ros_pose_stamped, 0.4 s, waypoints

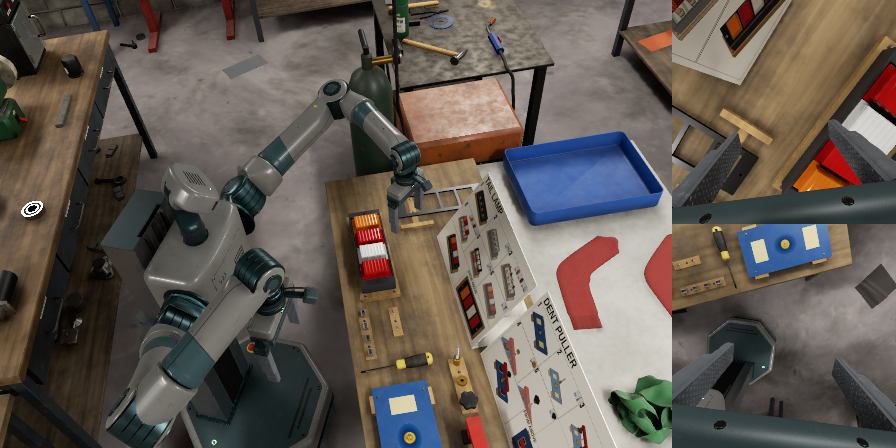R 417 -298 446, 0 0 -100, 0 -100 0, 128. L 536 386 120, 0 -1 -100, -43 -91 1, 113. Base. Camera 805 -856 1541, -25 62 -75, 96 26 -11
right_pose: {position: {x: 0.4168, y: -0.2985, z: 0.4461}, orientation: {x: 1.000, y: 0.000, z: -0.001, w: 0.000}}
right_gripper: {position: 0.1280}
left_pose: {position: {x: 0.5359, y: 0.3863, z: 0.1202}, orientation: {x: 0.976, y: -0.218, z: 0.000, w: 0.006}}
left_gripper: {position: 0.1130}
base: {forward: 0.0000, left: 0.0000, turn_left: 0.000}

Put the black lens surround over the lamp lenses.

right_pose: {position: {x: 0.4167, y: -0.2981, z: 0.4463}, orientation: {x: 1.000, y: 0.000, z: -0.002, w: 0.000}}
left_pose: {position: {x: 0.5797, y: 0.5040, z: 0.1171}, orientation: {x: 1.000, y: 0.031, z: 0.000, w: 0.000}}
left_gripper: {position: 0.1205}
base: {forward: -0.0001, left: 0.0000, turn_left: 0.000}
